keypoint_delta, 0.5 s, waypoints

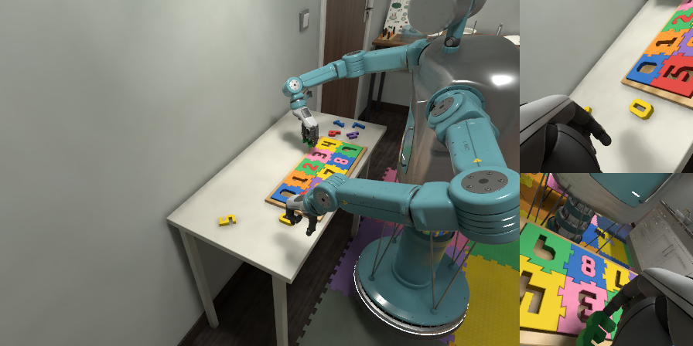R 154 699 1117, 0 100 -1, 46 -1 -89, 32, tips 16 14 124, 15 79 126, 6 44 72. L 68 659 612, 0 100 0, 68 0 -73, 27, tips 15 -18 124, 16 -76 126, 6 -44 74. Base. Camera 766, -4 61 79, 100 7 0

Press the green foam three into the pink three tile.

R536514465488501482518500520t500502500i500498500m500500500 L500500500t500500500i500500500m500500500 B500500500
